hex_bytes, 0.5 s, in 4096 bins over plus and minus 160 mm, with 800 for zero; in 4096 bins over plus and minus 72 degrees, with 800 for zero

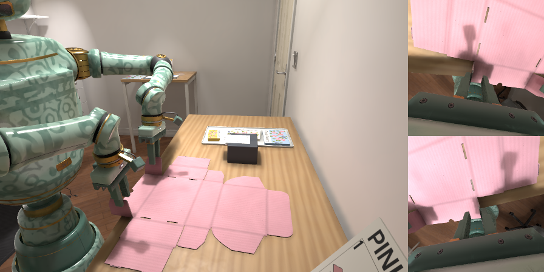R -226 407 539, 3 99 12, -23 13 -96, 25. L -178 406 743, -2 99 -13, -23 -13 -97, 26. Base. Camera 474, -1 40 92, 100 3 0

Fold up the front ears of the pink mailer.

7FC5F296B9E28037FDCCB802A029786238027FED19800800800
